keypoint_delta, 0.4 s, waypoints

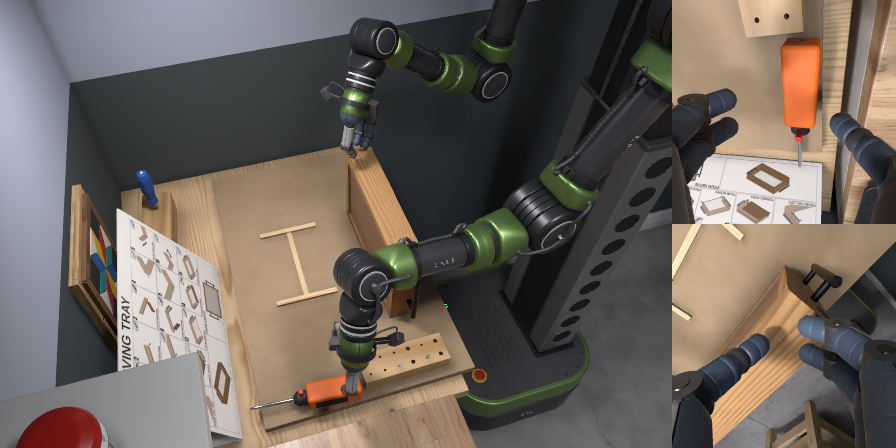R 25 837 914, 0 100 0, 48 0 88, 21, tips 0 -20 145, 12 19 147, -12 18 147. L -10 959 463, -17 97 15, 7 16 -98, 68, tips 0 43 146, 12 -42 146, -12 -42 147. Base. Camera 1951, -2 77 64, 100 3 0

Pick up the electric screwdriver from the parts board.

R500500500503501505498501497i500500500m500500500 L491522479502500497483495503t500500500i500500500m500500500 B500500500
